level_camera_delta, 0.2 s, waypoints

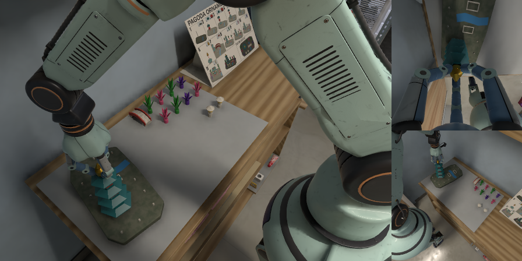R -227 528 345, 0 100 0, 94 0 33, 18, tips 0 -18 146, 15 8 146, -15 7 146. Base. Camera 1516, 0 75 66, 100 0 0

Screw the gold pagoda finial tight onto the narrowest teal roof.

R500501500500530500485t500504499i497498499m503497499 B500500500
